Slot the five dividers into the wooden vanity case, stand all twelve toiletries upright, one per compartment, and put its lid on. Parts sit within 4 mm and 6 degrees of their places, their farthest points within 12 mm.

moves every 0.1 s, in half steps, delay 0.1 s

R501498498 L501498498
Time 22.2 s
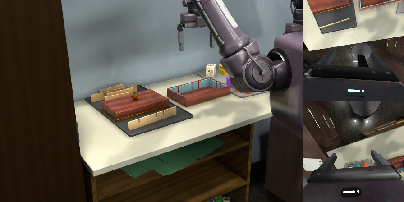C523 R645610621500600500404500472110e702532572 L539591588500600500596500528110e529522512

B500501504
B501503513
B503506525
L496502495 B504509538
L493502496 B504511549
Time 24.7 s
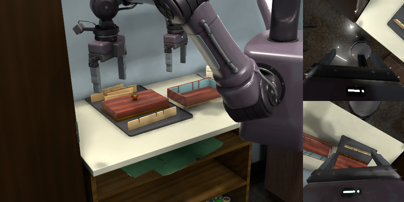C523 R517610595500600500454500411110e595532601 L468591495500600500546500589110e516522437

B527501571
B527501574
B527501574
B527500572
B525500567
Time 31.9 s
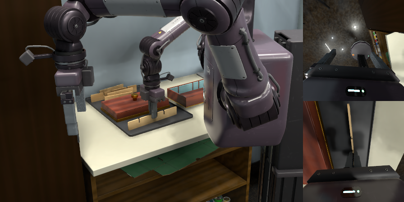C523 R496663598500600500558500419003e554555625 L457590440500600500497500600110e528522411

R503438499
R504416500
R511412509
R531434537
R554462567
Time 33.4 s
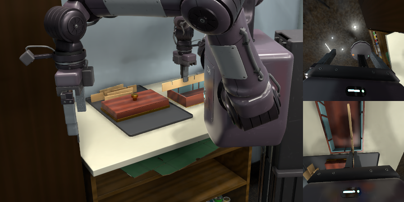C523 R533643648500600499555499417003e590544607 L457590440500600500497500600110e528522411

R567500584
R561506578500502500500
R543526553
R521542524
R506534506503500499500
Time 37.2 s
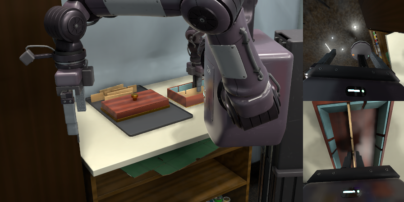C523 R548663668500600500553500415014e585553615 L457590440500600500497500600110e528522411

hold
hold
R503470499
R501440498500498500509
R493426496500492500500
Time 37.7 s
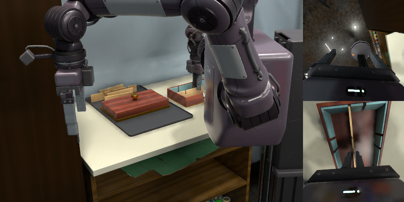C523 R548658668501600500554500416014e585551614 L457590440500600500497500600110e528522411

R480428498502482501500
R470452499501472503500
R463480499499466502500
R460496502502464501500
R461500500502464501500
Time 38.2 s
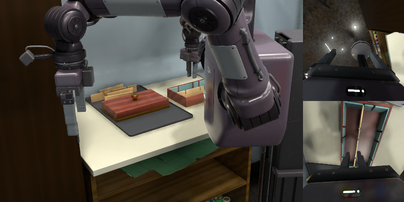C523 R541646668499600500572501430023e583544611 L457590439500600500497500600110e528522411

R463498499502462501500
R463498499502462501500
R462498498503464499500
R461498500503464499500
R461500500502464501500
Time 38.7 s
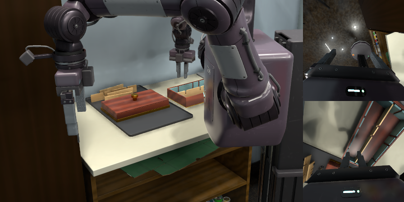C523 R528646668499600502593502463023e574543615 L457590439500600500497500600110e528522411

R462500498502464501500
R462498498502464501500
R461498500503464502500
R462498501504464500500
R463498499503464499500
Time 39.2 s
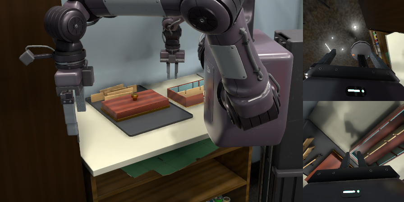C523 R518646669498600504600502494023e569543616 L457590440500600500497500600110e528522411

R462498498503462499500
R461498500503462499500
R462498501503464499500
R462500498503464499500
R462498498503464499500
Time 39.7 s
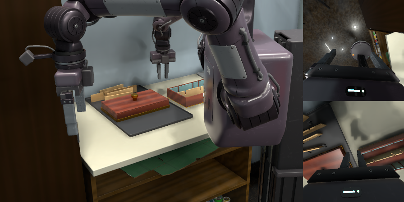C523 R507647669498600505595501530023e560543618 L457590440500600500497500600110e528522411

R462498498502464501500
R462498498502464501500
R462498501503464499500
R462498501504464498500
R462498498504464500500
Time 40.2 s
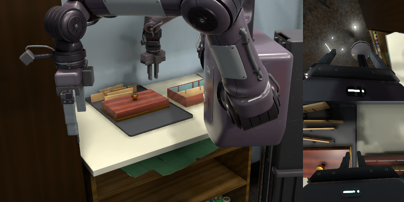C523 R495647669497600506579499561023e552544619 L457590440500600500497500600110e528522410

R462498498503464499500
R463498499503464499500
R462500498503464499500
R461498500504464498500
R461498500504464498500
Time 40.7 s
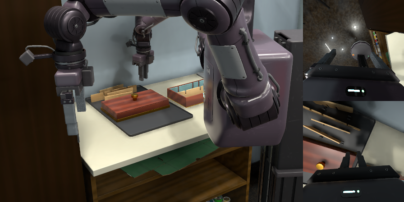C523 R484647669496600507553496585023e542544618 L457590440500600500497500600110e528522410

R462498498504462500500
R463496499504464500500
R463496499504464498500
R463498499504464498500
R462498498503464499500
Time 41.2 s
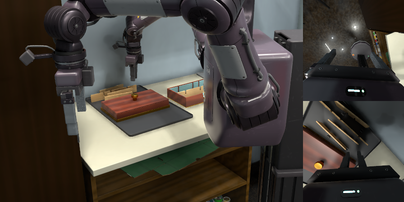C523 R472647670495599509519492598023e531545616 L457590440500600500497500600110e528522410

R461498500503464499500
R462498501504464498500
R463498499504464498500
R462498498504464498500
R462498498505464499500
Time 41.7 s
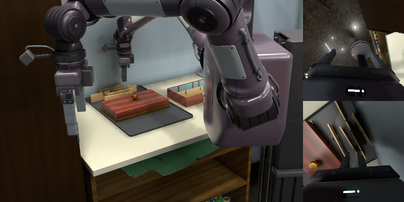C523 R460647670494599510481489598023e519547612 L457590440500600500497500600110e528522410

R463500499504464498500
R463508499504464498500
R466520498504466498500
R475536499503476499500
R487544499503488499500
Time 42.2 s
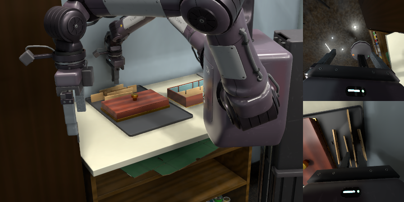C523 R450653670493599511451487586023e510554609 L457590439500600500497500600110e528522410

R498528499502496501500
hold
R505496496
hold
hold
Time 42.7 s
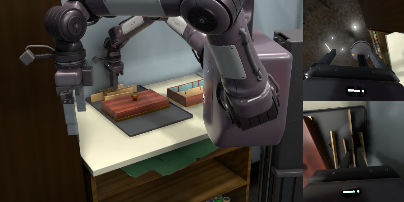C523 R449656670493599512450486585023e509556610 L457590440500600500497500600110e528522410

hold
R503504499
R503510499500498500500
R503512499
R501512498
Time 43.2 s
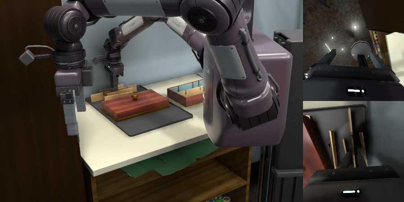C523 R449658671493599512449486585023e509557610 L457590440500600500497500600110e528522410

R502516497
R504518498
R503512499
R501506498500500500492
hold
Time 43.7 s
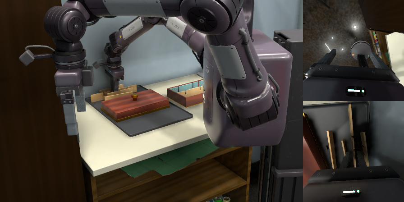C523 R449663671493599512449486585023e508560611 L457590440500600500497500600110e528522410

R502500497
R504498498500500500493
R504498498500500500494
R504498498500500500496
R504498498500500500497
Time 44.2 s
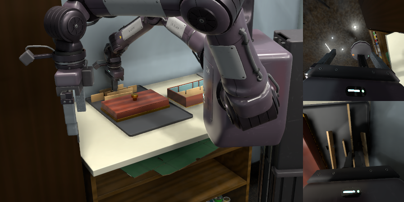C523 R449663671493599511449487585004e508560611 L457590440500600500497500600110e528522410

R504498498500500500497
hold
hold
R501468498
R504438498
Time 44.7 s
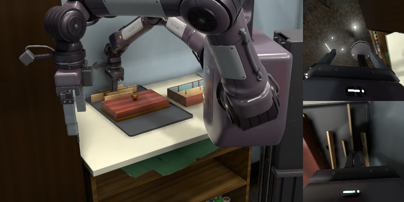C523 R449663671493599511449487585003e508560611 L457590440500600500497500600110e528522410

R505416496502504501500
R512412495500510500500
R525430496497520501500
R540460496496530502500
R545484494495536504500
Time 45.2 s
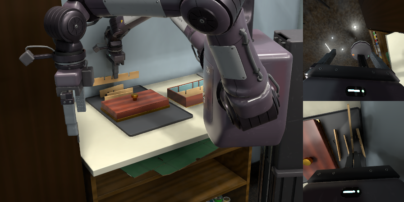C523 R453643670493599511459487590003e513548608 L457590439500600500497500600110e528522410

R547494495496538502500e536492517
R545498494496538502500e535494516
R545498492496536502500e532492512
R545496492496536502500
R545496494496536502500
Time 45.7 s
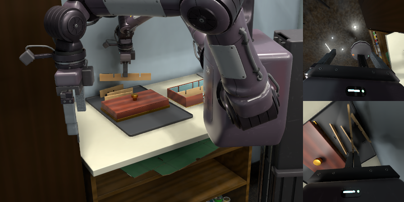C523 R465643669494599510494490599003e524544612 L457590440500600500497500600110e528522410

R545498494496538502500
R545498494496538502500
R545498494496536502500
R545498494497536501500
R546498493497538501500
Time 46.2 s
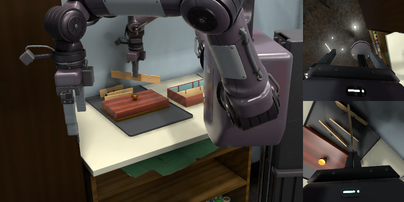C523 R477643668495600508530494595003e536542616 L457590440500600500497500600110e528522410

R546496493499538502500
R545496494496536502500
R545498494496536502500
R545498494497536501500
R545498494497536501500
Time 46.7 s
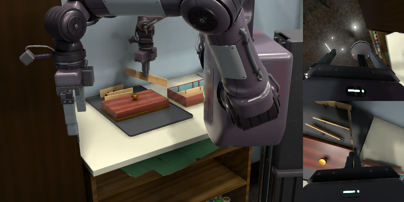C523 R490643667496600507565497576003e549542617 L457590440500600500497500600110e528522410

R546498493497538501500
R545496494497538501500
R545496494497536501500
R545498494497536501500
R545498494499538502500
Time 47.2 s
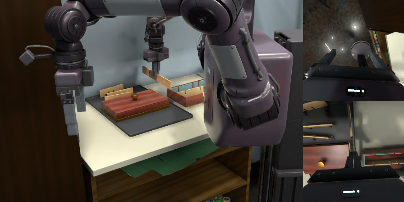C523 R501642666497600506586500552003e557542617 L457590440500600500497500600110e528522410

R544498493497538501500
R544498493497536501500
R545498494497536501500
R545498494497536501500
R545498494497536501500
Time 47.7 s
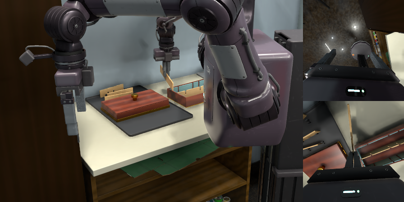C523 R513643665498600504598502518003e567542616 L457590440500600500497500600110e528522410

R545496494499538502500
R545498492497538501500
R545498494497536501500
R545498494498536499500
R545498494498538499500
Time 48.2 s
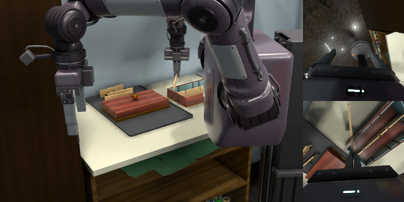C523 R525643664498600503598502482003e576542613 L457590440500600500497500600110e528522411

R545498494498538499500
R545498494498536499500
R544498493499536502500
R544498493499538502500
R545496494498538499500
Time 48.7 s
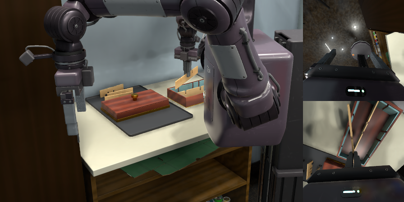C523 R537643663499600502585502448003e584542609 L457590440500600500497500600110e528522411

R545498494498536499500
R545500494498536499500
R545502494498536499500
R543508495498534499500
R531526495498526499500
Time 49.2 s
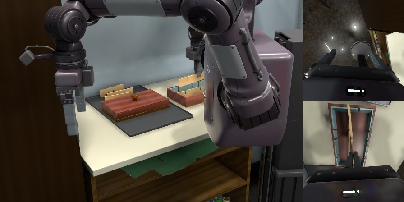C523 R549643661500600500562500421003e590543606 L457590440500600500497500600110e528522411

R518538497500516500500
R508528498
hold
hold
hold
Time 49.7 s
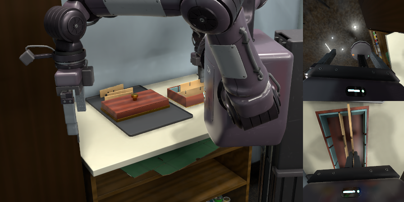C523 R553650661500600500553500415003e593546606 L457590440500600500497500600110e528522411

R501502498500500500500
R503508499
hold
hold
hold
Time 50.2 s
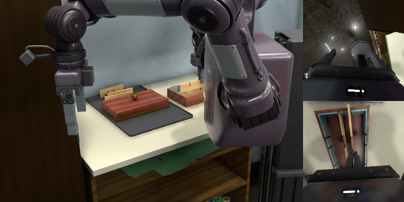C523 R553651661500600500553500415003e592547607 L457590440500600500497500600110e528522411

hold
hold
R502502497
R502506497
R501514498
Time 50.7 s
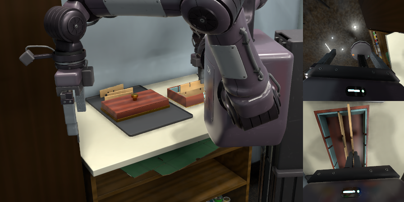C523 R553651661500600500553500415003e593547607 L457590440500600500497500600110e528522411

R501520498
R501514498
hold
hold
hold
R503516499
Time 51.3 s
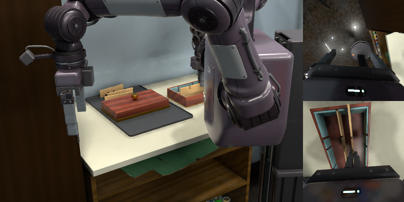C523 R552654661500600500553500415003e592548608 L457590440500600500497500600110e528522411

R503532499
R501538498
R503536499
R503522499
hold
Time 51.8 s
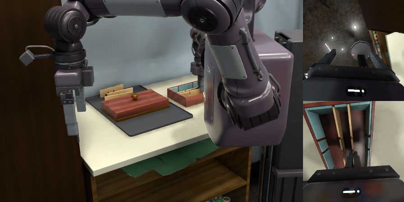C523 R553662661500600500553500415003e591552611 L457590440500600500497500600110e528522411

hold
hold
R501502498500500500511
hold
R501500498
hold
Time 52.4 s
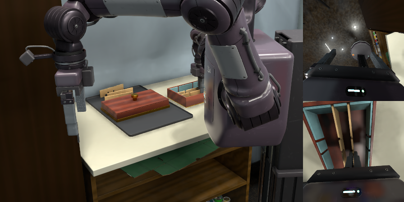C523 R553662661500600500553500415005e591552611 L457590440500600500497500600110e528522411

hold
hold
hold
R504496498
hold
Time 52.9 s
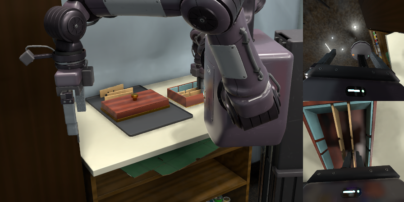C523 R552663661500600500553500415014e591552611 L457590440500600500497500600110e528522411

hold
R501472498
R499442497500500500504
R492426498500492500500
R481426496500482500500
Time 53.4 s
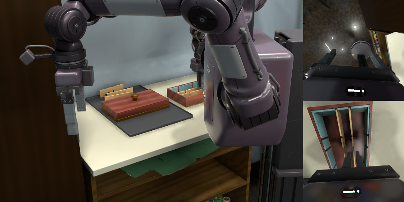C523 R552655661500600500554500416014e592549609 L457590440500600500497500600110e528522411

R470452496500472500500
R463480496500464500500e480496509
R458496496500462500500
R459500499499464502500
R461500495499464502500
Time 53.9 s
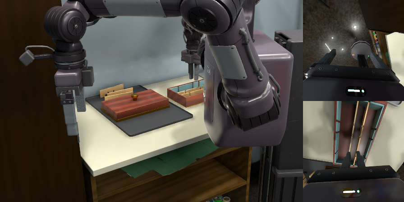C523 R542646660500600500577500436018e588544608 L457590440500600500497500600110e528522411

R461498495502462501500
R459498494500462500500
R459498494500464500500
R458500496500464500500
R460500497500464500500
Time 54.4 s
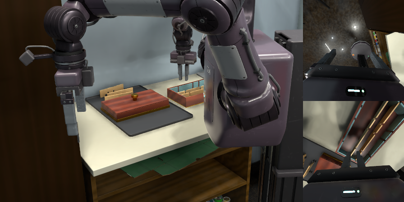C523 R530646660500600500594500467018e580543612 L457590439500600500497500600110e528522411

R461500495500464500500
R461498495501464503500
R461498495501462503500
R461498495500462500500
R458498496500464500500
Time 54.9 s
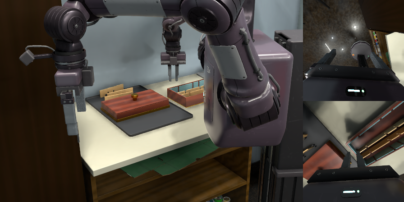C523 R519646659500600500600500503018e573543615 L457590440500600500497500600110e528522411

R458500496500464500500
R461500495502464501500
R461498495502464501500
R461496495500464500500
R461498495499464502500
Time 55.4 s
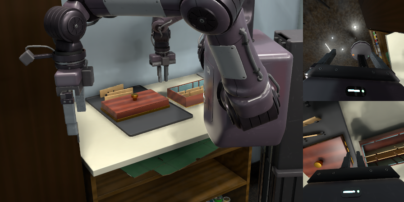C523 R507646658500600500593500537018e564544618 L457590440500600500497500600110e528522411

R460500497499464502500
R460500497500462500500
R461498495502462501500
R459498494502464501500
R459498494500464500500
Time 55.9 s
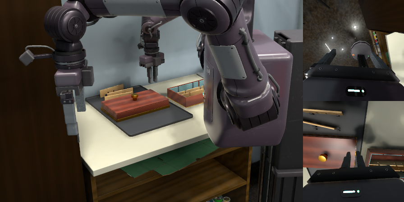C523 R495647658500600500574500568018e554545619 L457590440500600500497500600110e528522411

R461498495500464500500
R460498497499464502500
R461498495499464502500
R461498495502462501500
R461498495502462501500
